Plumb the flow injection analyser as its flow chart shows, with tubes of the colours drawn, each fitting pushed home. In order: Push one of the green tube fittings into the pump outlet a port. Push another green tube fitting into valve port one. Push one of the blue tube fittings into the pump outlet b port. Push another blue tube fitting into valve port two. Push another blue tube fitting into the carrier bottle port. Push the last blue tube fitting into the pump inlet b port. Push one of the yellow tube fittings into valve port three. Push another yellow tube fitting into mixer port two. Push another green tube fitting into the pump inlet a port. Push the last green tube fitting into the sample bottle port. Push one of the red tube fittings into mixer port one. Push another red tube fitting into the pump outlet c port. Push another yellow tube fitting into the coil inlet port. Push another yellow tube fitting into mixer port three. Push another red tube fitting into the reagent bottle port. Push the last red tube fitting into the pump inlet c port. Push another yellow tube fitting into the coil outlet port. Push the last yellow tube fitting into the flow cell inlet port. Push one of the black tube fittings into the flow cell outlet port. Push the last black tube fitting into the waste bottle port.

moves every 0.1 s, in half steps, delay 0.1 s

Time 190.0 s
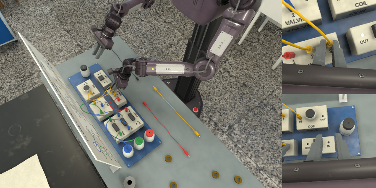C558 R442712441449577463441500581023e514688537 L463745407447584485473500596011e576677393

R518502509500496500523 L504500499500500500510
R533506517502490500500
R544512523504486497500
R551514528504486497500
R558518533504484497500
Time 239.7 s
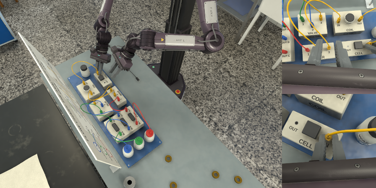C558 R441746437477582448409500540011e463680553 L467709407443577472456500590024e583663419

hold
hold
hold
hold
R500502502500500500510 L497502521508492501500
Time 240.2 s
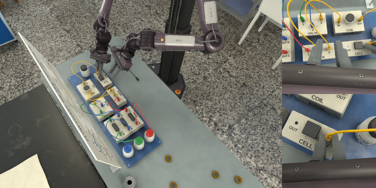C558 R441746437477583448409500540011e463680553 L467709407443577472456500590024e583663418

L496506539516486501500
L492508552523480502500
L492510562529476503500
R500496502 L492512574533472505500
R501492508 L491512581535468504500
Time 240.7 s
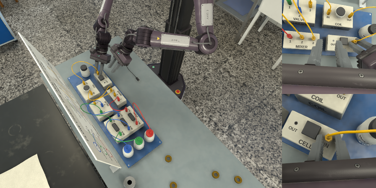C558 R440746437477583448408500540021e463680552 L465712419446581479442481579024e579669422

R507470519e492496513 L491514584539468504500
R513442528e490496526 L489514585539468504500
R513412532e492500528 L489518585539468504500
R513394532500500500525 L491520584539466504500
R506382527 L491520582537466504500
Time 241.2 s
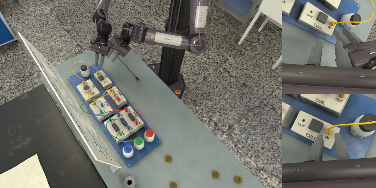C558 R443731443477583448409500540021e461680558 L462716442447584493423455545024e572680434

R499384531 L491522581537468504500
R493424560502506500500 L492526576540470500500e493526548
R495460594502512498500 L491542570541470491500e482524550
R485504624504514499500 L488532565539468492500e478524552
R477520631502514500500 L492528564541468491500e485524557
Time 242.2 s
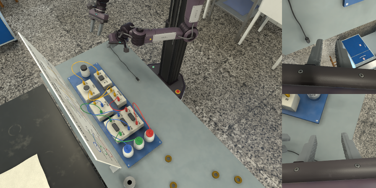C558 R434718496470583453416500555046e469678600 L457731480445579527420460456024e571694471

R480518625500512500500 L496528553538470498500e502496587
R481516610500510500500 L497522545532476497500
R483514596502510500500e502402573 L498516537526480498500
R486512587502510500500e510412559 L499516531524482498500
R487510585500508500500e548454547 L499516529522484498500e505498515
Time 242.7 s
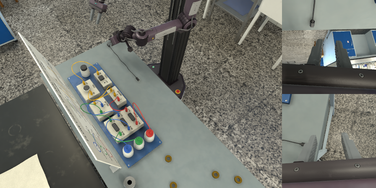C558 R429723525466584457422500562046e473654628 L456737492440571537432479430024e572693492

R488512587500508500500e577486536 L499514531520486499500e506498509
R489512585502508502500 L500512528518486499500e505498507
R490510575502508502500e566500518 L500510526518486497500e503498508
R493508556e562518506 L499510520516490497500e503498504
R494506539500504500500e552524498 L500506514512492500500e502500500
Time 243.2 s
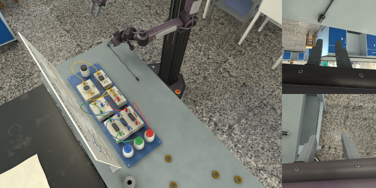C558 R425726549463584460427500568046e490647637 L455741501436564542443497418024e574692495

R497504521e528516498 L501502506
Re508506499
hold
hold
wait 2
R506498497 L504500497
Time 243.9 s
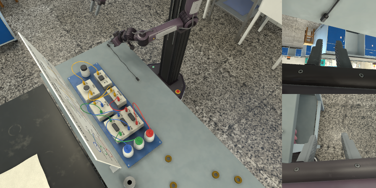C558 R424727553462584460428500569046e498650637 L455742502435563543445500416024e574692495

R507498495 L505500495
hold
hold
hold
R502498500 L497512509500512500500
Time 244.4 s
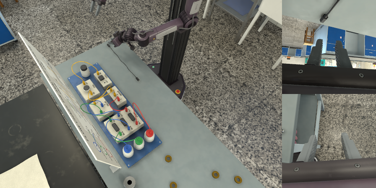C558 R424727552462584460428500569046e498650637 L455742501435563543445500416024e574693495

L491526518500524500500
L483536521500532500500
L484542525500536500500
L486538525500536500500
L489532520500530500500e435490448
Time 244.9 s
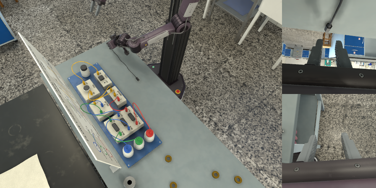C558 R424727552462584460428500569046e497650637 L451751507448563558426500433024e562693487

L494530515500518500500e455490461
L498530511e473494482
L499522508e484498490
L501514504500500500477e490498489
L500508500
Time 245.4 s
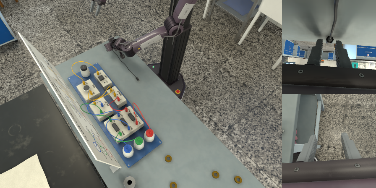C558 R424727552462584460428500569046e498650637 L449759510455563563418500442024e552692479

hold
hold
hold
hold
hold
hold
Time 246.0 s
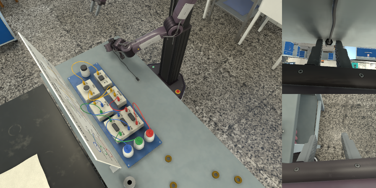C558 R424727552462584460428500569046e498650637 L449760510455563563418500442023e551692478

hold
hold
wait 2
R506498497 L504474497
R507498493 L504448499
R507498493 L504426501498500502500
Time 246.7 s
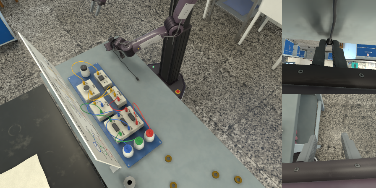C558 R425727551462584460428500569046e498650637 L449756510455563563419500442013e552692478

R507498495500498500500 L503410504495504507500
R509500494 L501400508483510523500
R509500491 L500396512474518539500
R517500481500496500500 L503392516469522544500e537506492
R527502465500494500500 L505392515467522544500
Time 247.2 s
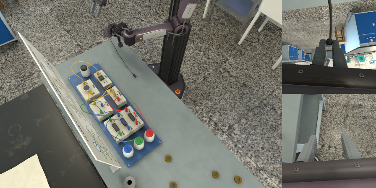C558 R426727549463584460427500568046e497651637 L449730512448562558416475452013e560693482

R545506440500490500500 L504392514467520546500
R562510417500486500500 L509394507467522548500
R570510406500486502500 L520402489467522548500
R574510403500484502500 L533414466470520543500
R576510403500484500500 L550436443475516534500
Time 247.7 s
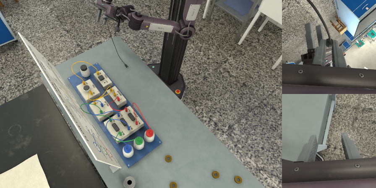C558 R440730529467584456420500560046e493658632 L452702512433554551431430483011e568694476

R576512403500484500500 L561458427480512528500
R575512401500484500500 L564472421484512525500
R575512401500482500500 L564476417483512523500
R576510403500482500500 L563478415483510523500
R576512403500484498500 L564480417483510523500
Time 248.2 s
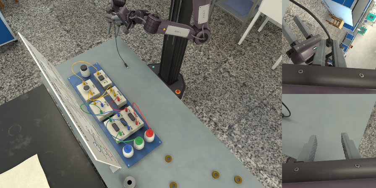C558 R458733505474584453412499548046e492675617 L466692494427546550449414504011e585692464

R574512403498484498500 L562476421483510523500
R572510407498484500500 L557470426485510521500
R568510416500486500500 L542456447490508516500
R559510424500486500500 L525444468495504509500
R548508435500488500500 L510444486
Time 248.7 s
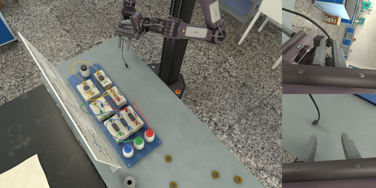C558 R479737476482584449406500533046e489687597 L482682473423537552469407520011e602684454

R540506449500492500500 L502448498
R530504463498494500500 L499456504
R522502474498494498500 L501466504
R514500488 L500482502
L501494504
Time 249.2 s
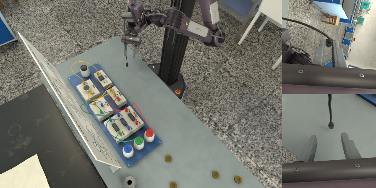C558 R488739464486584448403500526046e489691584 L482671472423537551469407521011e599682447

L501498504
hold
hold
hold
R499498504 L499500504
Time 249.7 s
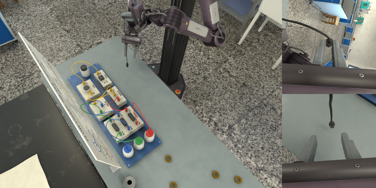C558 R488739464486584447403500526046e489691583 L482670472423537552469407521011e598682447

R497500507
hold
L501498504
hold
hold
hold
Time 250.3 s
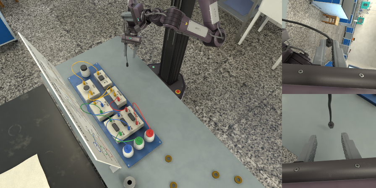C558 R487739464486584447403500526046e489691584 L482671472423537552469407521011e598682447

hold
R500498502
R498504498
R494520487
R488532478
R488534476
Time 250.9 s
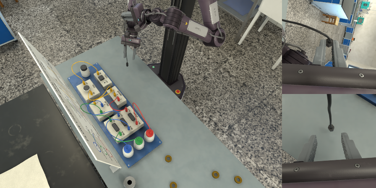C558 R486742462486584448403500526046e490692582 L482671472423537551469407521011e598682447

R489530480500500500460
R492524485500500500460
R494516491500500500460e491500483
R497506496e491500491
R498502502500500500460e497500496
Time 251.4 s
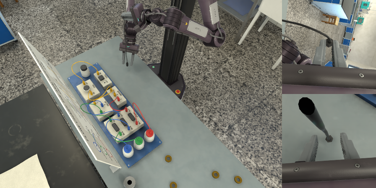C558 R484749457486584448403500526042e489692576 L482671472423537552469407521011e598682447

R501500504500500500472e502500500
Re502500498
hold
hold
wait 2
R488478502 L496516476484504499500e497486470
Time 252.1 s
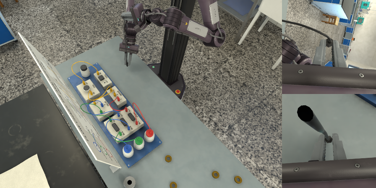C558 R484749457486584448403500526012e489692576 L482671472423537552469407521011e598682447

R472456504 L491534447467508497500e499462433
R458440505 L485552421457512497500e490456425
R452428504 L477564408449514496500
R445418501 L470568414441516495500
R438418502 L464566427434516494500
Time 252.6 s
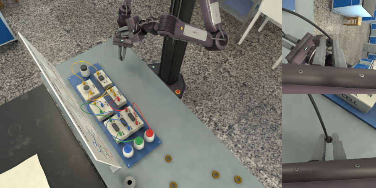C558 R474734457486584448403500526012e491693576 L477683453429556542471422555011e595674433

R429422501 L457568432430518495500
R422430496500502502500 L451570433426518496500
R415446489500508502500 L447574436426518496500
R406458483500510500500 L448578440428518495500
R403468479500510500500 L451584445442514495500
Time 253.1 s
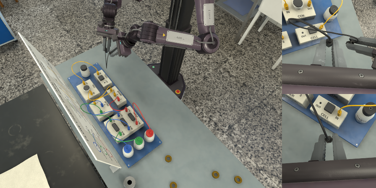C558 R455717456484584448404500528012e499694562 L466701435436576513482469593011e581671424

R409478478502510500500 L456590454461510498500e477524522
R418482481502510500500 L465594469480504499500e482526525
R429484485500510502500 L473592482492500501500
R439486487498508502500 L480582489
R450490490500506500500 L487568496
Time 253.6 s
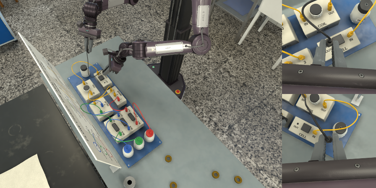C558 R429711449480585451407500537012e490690547 L454729423438578493490501599011e575675428

R463492494500504500500 L492552501
R471494497500504500500 L499538504
R486496500 L501518506
R496496503
L501498504
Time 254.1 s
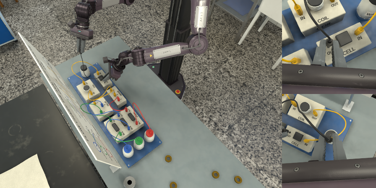C558 R421710447479585452409500540012e484687542 L452740422437578493489500599011e573678431

hold
L500500502
L502506502
L502514502
L503522504
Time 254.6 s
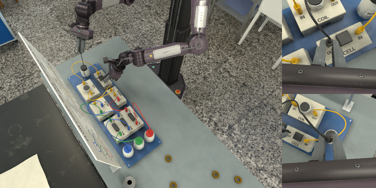C558 R421710447479585452409500540012e484687542 L452741422437578493489500599011e573678431

L505526503
L505526503
L507532503
R498500500 L507530503
hold
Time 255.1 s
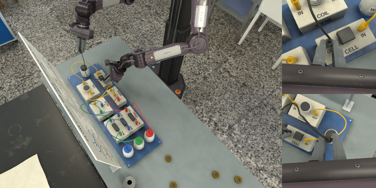C558 R422710448479585452409500540012e484686542 L453746422436576493489500599011e573679433

L505512503
L502504502
L500502502
hold
hold
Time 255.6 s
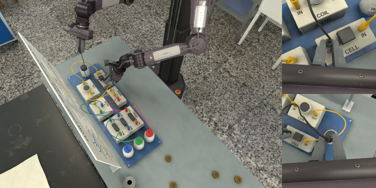C558 R421710447479585452409500540012e484686542 L452745422437577493489500599011e573679433

L502498502500500500500
hold
hold
hold
R502502502 L500500502500500498510
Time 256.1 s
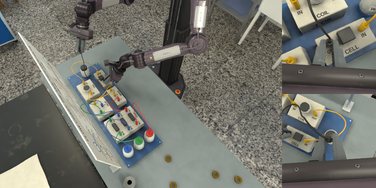C558 R421710447479585452409500540012e484687542 L452745422437577494490500599011e573679433

R500504500 L501502504
R498506500
R498506500
R500506500 L500498502
R500506500 L505492503
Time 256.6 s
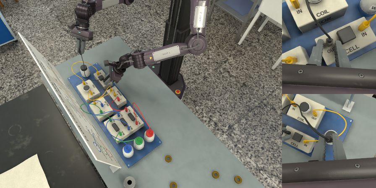C558 R421712447479585452409500540012e484686543 L452746422438578494489500599021e572679433

R500506500 L519468505
R500504500 L531440505
R500504500 L537410504
R500506500 L535392506500500500503
R497518496 L527384506
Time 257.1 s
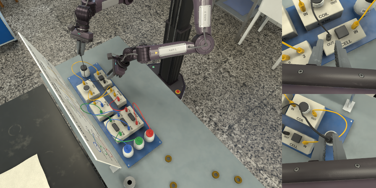C558 R421713446479585452409500540012e483686543 L458734423438578493489500599021e579676430

R495532493 L519394507
R493552493 L534428511
R493564497 L553462516
R500558500498500502500 L553484518
R505540503 L543494513
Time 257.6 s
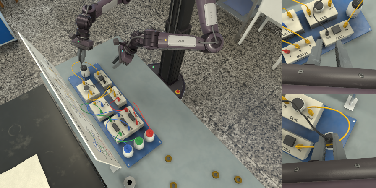C558 R419725444479585452409500540012e480686545 L468712425438578493489500599024e587670425

R503520504 L522500509
R499506504 L505500505
hold
hold
hold
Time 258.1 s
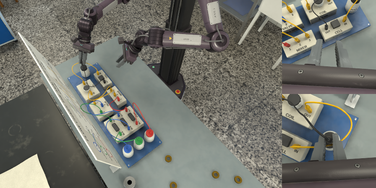C558 R419731444478585452409499540012e479686547 L473711426438578493489500599024e592668425

R503504504
R503512504
R501520506
R501524506
R501526506
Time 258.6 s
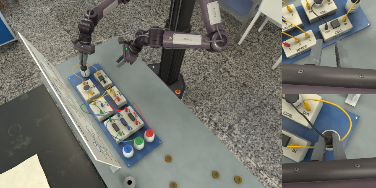C558 R419734444478585452409499540012e479686547 L474711426438578494489500599024e592668425

R503530508
R504528510
R503524508
R503510506
R501502504
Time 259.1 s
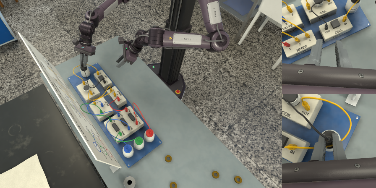C558 R419736444477584450409499540012e478686548 L474711426438578493489500599024e592668425

hold
R501500504
hold
hold
R501500504500500500510 L503496508500490500507
R501500504500500500508 L506494513500478500500
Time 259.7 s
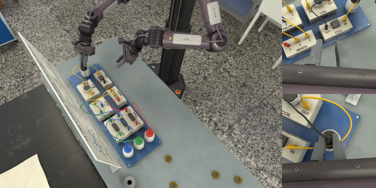C558 R419736444478585451408499540012e478686547 L473711426438578494489500599024e592668425

L507492519500470500500e491512508
L505490521500466500500e484518513
L508490523500460498500
R503492504 L508488527500454498500
R506466515 L511488529498452500500
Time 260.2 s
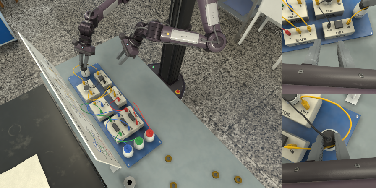C558 R419736444478585452409499540020e478686547 L475710430441578479465499594031e590673429

R512436526 L511488529498452500500
R515406532 L511488529500454500500
R513394530 L510490525500460500500
R507430519e500496486 L506494515500476498500
R503476504e467490499 L503498504500492498500
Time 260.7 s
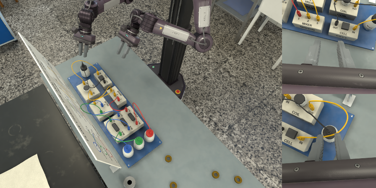C558 R422721449478584451409499540020e484689548 L477707437456578456429499570031e581684441

Re453486510 L500500500500498500500
Re449484512
R503498504e448482515 L500498502
Re446478515
Re444472515
